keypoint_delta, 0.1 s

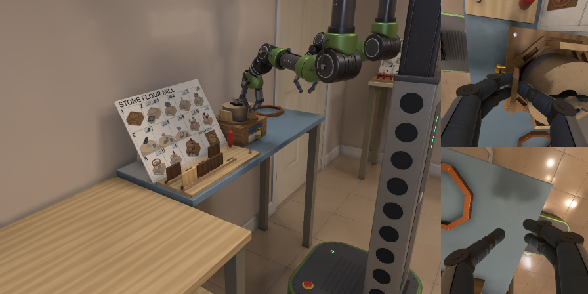R 405 425 1744, 0 100 0, 96 0 -26, 26, tips 0 -22 146, 12 20 147, -12 21 147. L 111 416 1427, -6 100 7, -80 -9 59, 3, tips 0 11 145, 12 -9 146, -12 -10 146. Base. Camera 1387, -1 38 92, 100 3 0

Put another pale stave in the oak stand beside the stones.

R500500500496500501504500499t500499500i500500500m500501500 L500503500504501497496500502t500492496i500506497m500506498 B500500500
